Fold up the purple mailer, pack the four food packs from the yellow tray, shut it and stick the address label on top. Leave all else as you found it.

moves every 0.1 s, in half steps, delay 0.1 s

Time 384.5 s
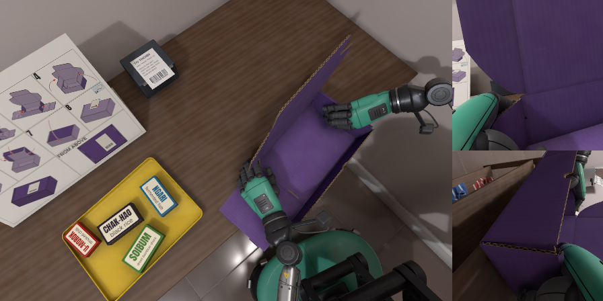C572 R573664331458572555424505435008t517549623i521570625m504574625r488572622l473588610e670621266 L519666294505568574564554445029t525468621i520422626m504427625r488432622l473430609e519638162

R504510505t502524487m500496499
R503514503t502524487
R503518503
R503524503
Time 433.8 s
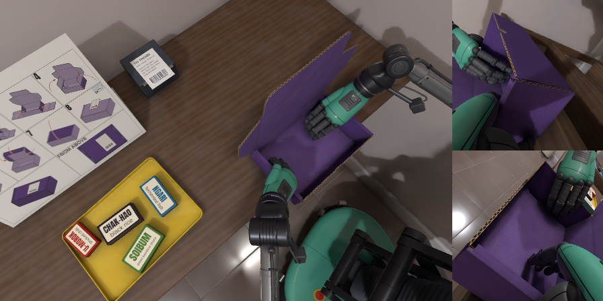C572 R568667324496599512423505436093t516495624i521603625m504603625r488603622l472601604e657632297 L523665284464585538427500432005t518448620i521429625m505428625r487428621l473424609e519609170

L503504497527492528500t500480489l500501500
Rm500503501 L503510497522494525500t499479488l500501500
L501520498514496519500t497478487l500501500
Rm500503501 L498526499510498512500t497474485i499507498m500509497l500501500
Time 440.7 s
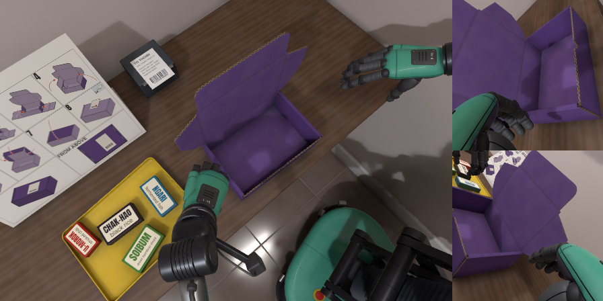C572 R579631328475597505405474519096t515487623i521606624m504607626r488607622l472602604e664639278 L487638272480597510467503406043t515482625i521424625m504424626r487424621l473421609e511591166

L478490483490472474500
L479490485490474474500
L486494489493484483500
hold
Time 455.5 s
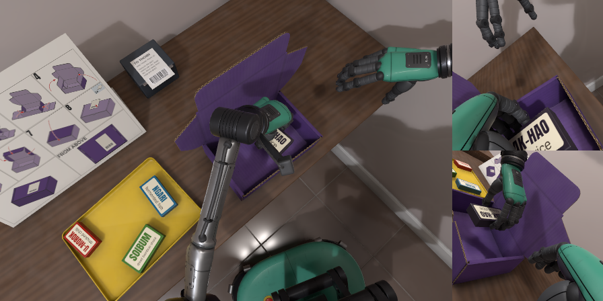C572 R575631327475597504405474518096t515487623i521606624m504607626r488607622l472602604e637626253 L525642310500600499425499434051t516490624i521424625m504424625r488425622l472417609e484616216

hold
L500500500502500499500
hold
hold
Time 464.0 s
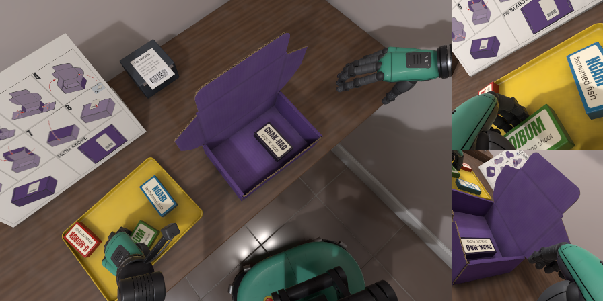C572 R575631327475597504405474518096t515487623i521606624m504607626r488607622l472602604e637626253 L442665246500600500586500449061t515493625i521416626m504417625r488415622l472416609e475624148

Lm500505500l500506500
L504500499t500496500i500505500m500505500r500505500l500505500
Lt500496500i500505500m500501500r500505500l500505500
Lt500501500i500505500r500505500l500506500
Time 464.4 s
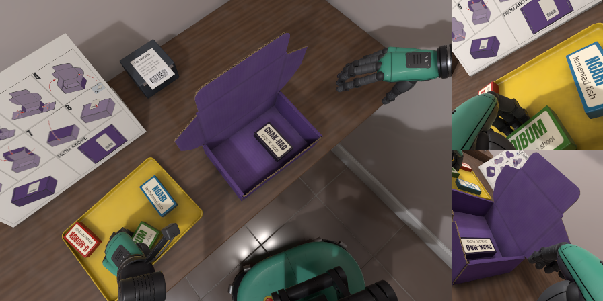C572 R575631327475597504405474518096t515487623i521606624m504607626r488607622l472602604e637626253 L443665246500600500586500449054t515490625i521421626m504421626r488421622l472422609e475624148

L502500499t500492499i500503499m500503499r500505500l500502500
Lt500482498i500507499m500505499
Lt501474496i500510499m500506499r500504499l500499500
L500498500501500502500i500511499
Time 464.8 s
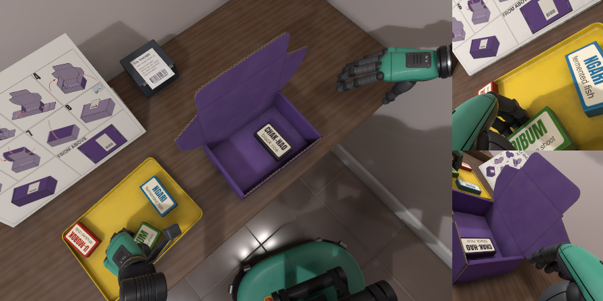C572 R575631327475597504405474518096t515487623i521606624m504607626r488607622l472602604e637626253 L443665246500600500586500449051t516488624i521422625m504423625r488424622l472425609e475624148

Lt500475496i500513498m501508499r500505499l500502500
Lr500504499
L500492500i499514498
L502456501500502500500m500508498
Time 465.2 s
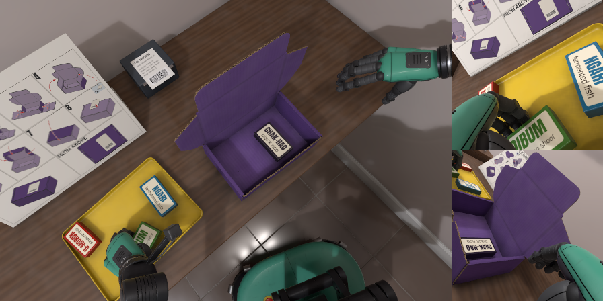C572 R575631327475597504405474518096t515487623i521606624m504607626r488607622l472602604e637626253 L443665246499600500586501449050t516488624i521422625m504423625r487424622l472426609e475624148

L508418506500508500500
L522412517500520500500
L538434529500532500500
L548462534499538498500
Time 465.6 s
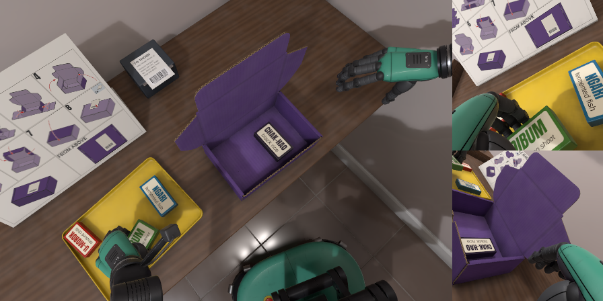C572 R575631327475597504405474518096t515487623i521606624m504607626r488607622l472602604e637626253 L446651248499600500581501441050t516488624i520423625m504424625r487425622l472426609e471621150

L548478536499540498500
L548484534500540500500
L548486534500540500500t498475496i500513498
L548486536502540499500
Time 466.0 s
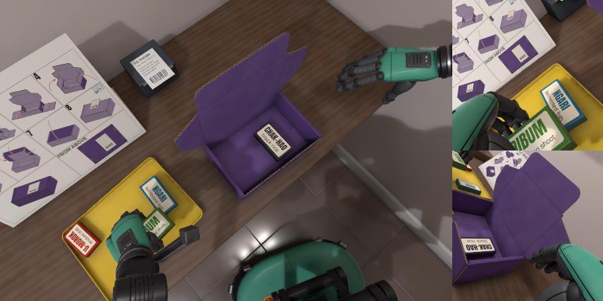C572 R575631327475597504405474518096t515487623i521606624m504607626r488607622l472602604e637626253 L455647254499600500564500424050t516488624i520423625m504424625r487425622l472426609e468620152

L546488535502538499500
L548488534502538499500
L548488534499540498500
L548486536499540498500
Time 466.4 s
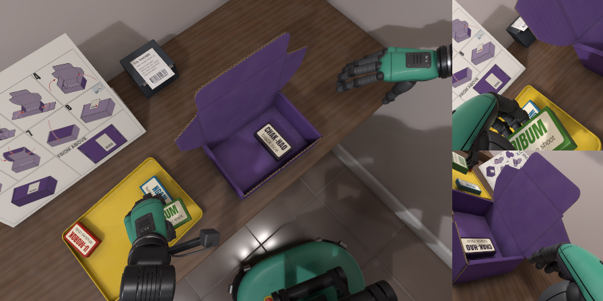C572 R575631327475597504405474518096t515487623i521606624m504607626r488607622l472602604e637626253 L465644262499600500538501408050t516488624i521423625m504424625r487425622l472426609e465618158

L548486536500540500500
L548486536502540499500
L548486536502540499500
L548488536501538498500
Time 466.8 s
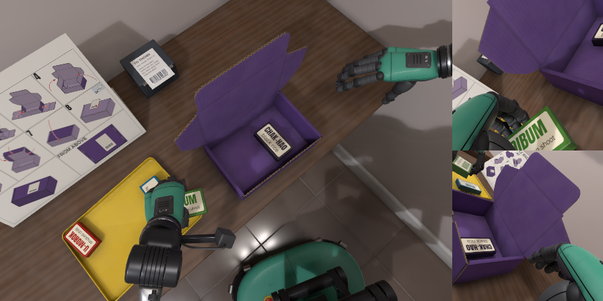C572 R575631327475597504405474518096t515487623i521606624m504607626r488607622l472602604e637626253 L474642269499600500514500401050t515488624i521423625m504424625r487425622l472426609e464618164

L548490534501538498500
L548492536502540499500
L548494536500540500500
L546496536500540500500
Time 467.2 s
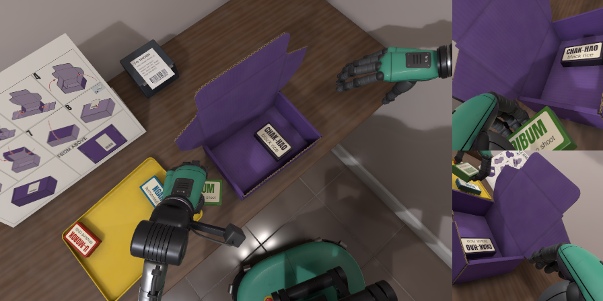C572 R575631327475597504405474518096t515487623i521606624m504607626r488607622l472602604e637626253 L485640277499600500483500401050t515488624i521423625m504424625r487425622l472426609e464619176

L546498536500538500500
L545500539502538499500
L545502539502540499500
L545504539502540499500
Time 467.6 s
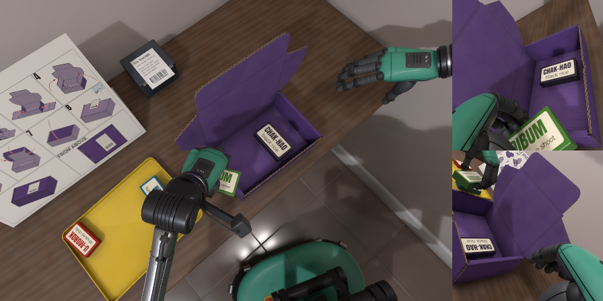C572 R575631327475597505405474518096t515487623i521606624m504607626r488607622l472602604e637626253 L494640284499600500457500410050t515488624i521423625m504424625r487425622l472426609e467619187

L547506538500540500500
L547506538499538498500
L545506539499538498500
L543506539502538499500
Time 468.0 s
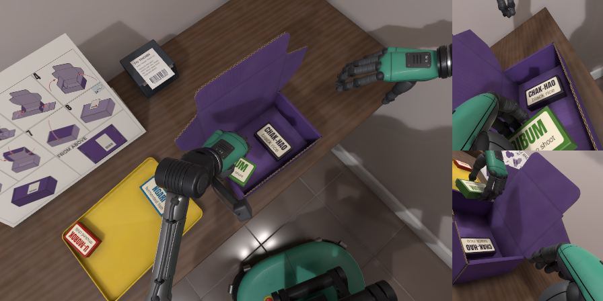C572 R575631327475597504405474518096t515487623i521606624m504607626r488607622l472602604e637626253 L503642292500600500434499425050t515488624i521423625m504424625r487425622l472426609e472618199

L542506536502536499500
L528504523502524499500
L511500509500510500500
L500498500
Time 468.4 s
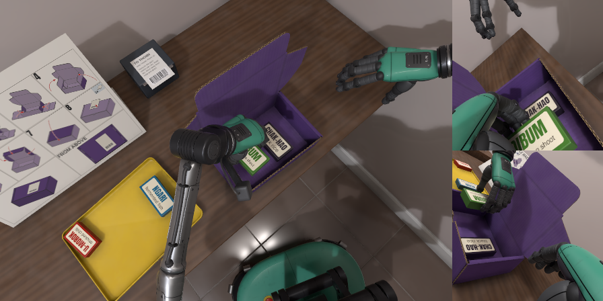C572 R575631327475597504405474518096t515487623i521606624m504607626r488607622l472602604e637626253 L510643299500600500420500440050t515488624i521423625m504424625r487425622l472426609e476616207

hold
hold
L502534501
L503570503
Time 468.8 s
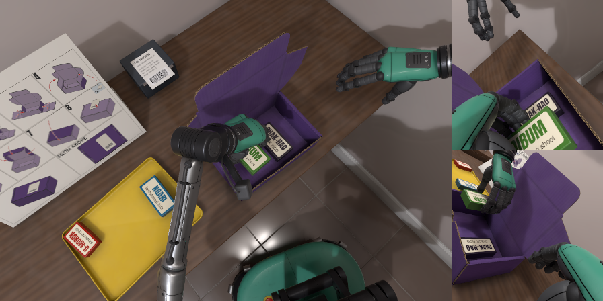C572 R575631327475597504405474518096t515487623i521606624m504607626r488607622l472602604e637626253 L510643299500600500420500440050t515488624i521423625m504424625r487425622l472426609e476617207

L504594501
L502588499
L501570498
L499546498
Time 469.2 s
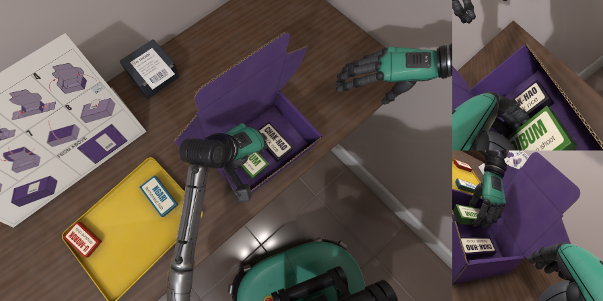C572 R575631327475597504405474518096t515487623i521606624m504607626r488607622l472602604e637626253 L510661299500600499420500440050t515488624i521423625m504424625r487425622l472426609e479621205

L500522500
L500508500
hold
hold
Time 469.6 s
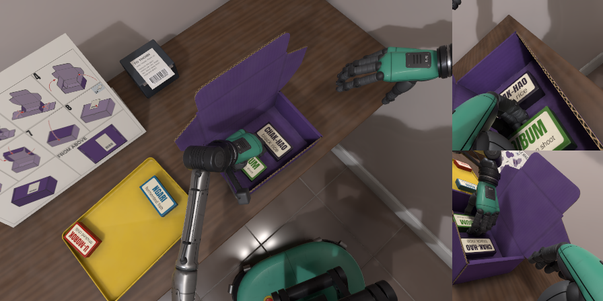C572 R575631327475597504405474518096t515487623i521606624m504607626r488607622l472602604e637626253 L510665299500600500420500440050t515488624i521423625m504424625r487425622l472426609e480622204

Lt499487499i500506499m500504499r500502500
L500496500t499500500i500501500m500501500r500501500l500500501
Lt500501500i500499500m500499500r500499500l500499500
L500488500t500501500i500498500m500498500r500498500l500498500
L500452500t500501500i500497500m500497500r500497500l500497499
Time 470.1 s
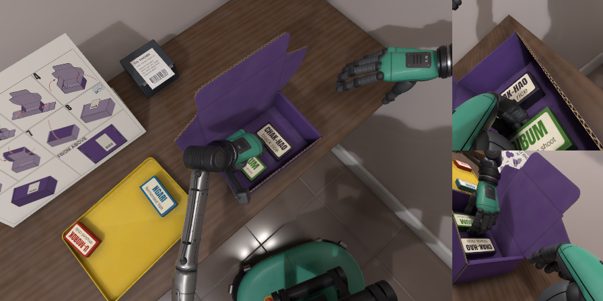C572 R575631327475597504405474518096t515487623i521606624m504607626r488607622l472602604e637626253 L510665299500600500420500440054t515491625i521422626m504423625r487424622l472425609e480622205

L500412500t500501500i500497500m500497500r500497500l500497500
L494388495t500506500i500492500m500491500r500489500l500488500
L483394486t500510500i500487500m500486500r500485500l501485499
L458428464500498500500t500510500i500487500m500486500r500485500l501486497
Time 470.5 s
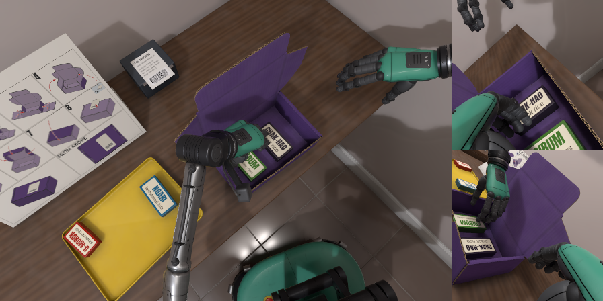C572 R575631327475597504405474518096t515487623i521606624m504607626r488607622l472602604e637626253 L509645298500600500420500440070t515497625i521412626m504412626r487412622l472412609e476617206

L433466443
L414492427l500495498
L406498430498498499500l499497499
L401504440
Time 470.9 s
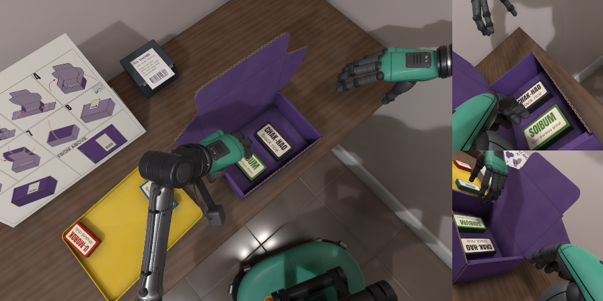C572 R575631327474597504405474518096t515487623i521606624m504607626r488607622l472602604e637626253 L494641285500600501421500439084t515503625i521404626m504404625r487404622l473403606e467616193

L397506453498498501500
L391508470498496501500
L386508481
L386510490
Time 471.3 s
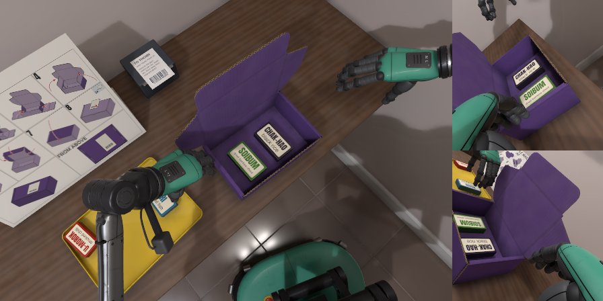C572 R575631327474597504405474518096t515487623i521606624m504607626r488607622l472602604e637626253 L472642278500600500422500437084t515503625i521404626m504404625r487404622l472403606e461613185

L388516493500498500500
L403538495
L422556496501496502500
L455544497
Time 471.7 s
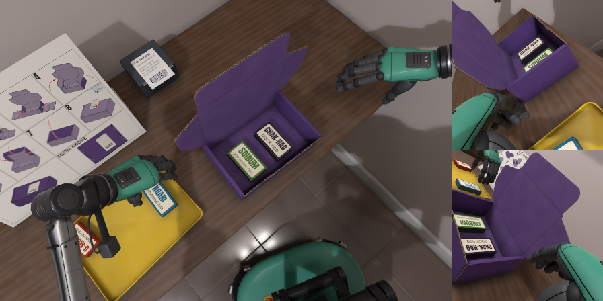C572 R575631327475597504405474518096t515487623i521606624m504607626r488607622l472602604e637626253 L452649277501600500423501436084t515503625i521404626m504404625r487404622l472403606e460610187

L483518499
L500500500
hold
hold
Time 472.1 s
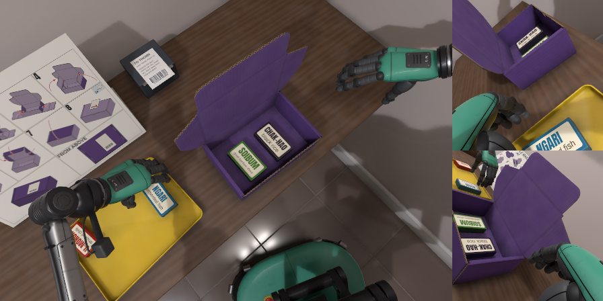C572 R575631327475597504405474518096t515487623i521606624m504607626r488607622l472602604e637626253 L450651277500600500423500436084t515503625i521404626m504404625r487404622l472403606e460610187

L508532493498498501500t500496500i500504500m500505500r500504500l500503501
L517564487498496501500
L517576489t500496500i500504500m500505500r500504500
L507558494t500496500i500504500m500505500r500504500l500504502
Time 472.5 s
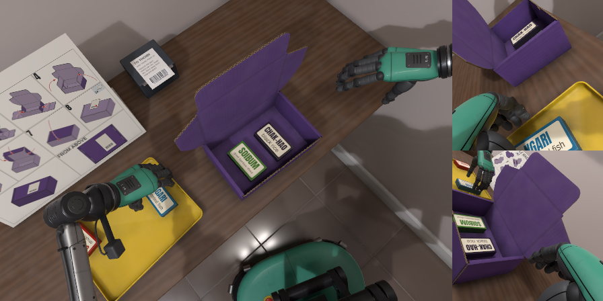C572 R575631327475597504405474518096t515487623i521606624m504607626r488607622l472602604e637626253 L453661275499600499424499435076t515499625i521408626m504409625r487408622l472406607e462614185

L501534498i500504500m500505500r500504500l500509502
Lt500497500i500504500m500505500r500504500l501510502
Lt500497500i500504500m500505500r500504500
Lt500497500i500504500m500505500r500504500l500505500
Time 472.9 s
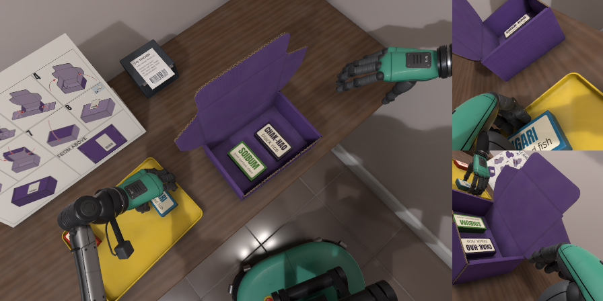C572 R575631327475597504405474518096t515487623i521606624m504607626r488607622l472602604e637626253 L453665275500600500424499434066t515495625i521413626m504415625r487413622l473416609e463615185

Lt500497500i500504500m500505500r500504500
L500500500t500496500i500504500m500505500r500505500l500504500
Li500504500m500505500r500505500l500504500
Lt500496500i500505500m500505500r500505500l500504500
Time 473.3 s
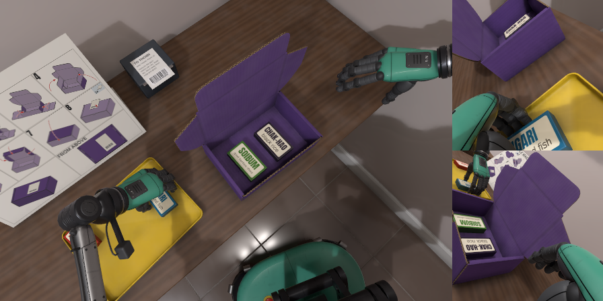C572 R575631327475597504405474518096t515487623i521606624m504607626r488607622l472602604e637626253 L453665275499600500424499434056t515491625i521419626m504421625r487419622l473421609e463615185

Lt500496500i500505500m500505500r500505500l500504500
Lt500496500i500505500m500505500r500505500l500504500
Lt500496500i500506500m500505500r500506500l500504500
Lt499500500i500506500m501500500r500506500l500504500
